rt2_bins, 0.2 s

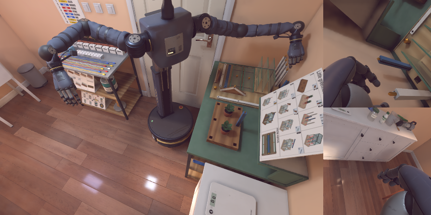R 160 -620 358, 0 0 -100, 100 0 0, 96, tips 15 -12 123, 21 106 124, 4 106 125, -13 107 122, -28 104 102. L 490 670 221, 26 22 -94, -65 76 0, 18, tips 15 -23 125, 15 -70 125, 7 -43 74, -10 -41 66, -22 -39 60. Base. Camera 872 -435 913, -57 23 -79, 46 88 -8

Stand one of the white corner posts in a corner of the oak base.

0 128 128 128 128 128 128 0 128 128 128 128 128 128 128 128 128 128 128 128 128 128 128 129 128 124 128 128 128 207 128 128 128 128 128 128 128 128 128 128 128 128 128 128 128 128 128 128
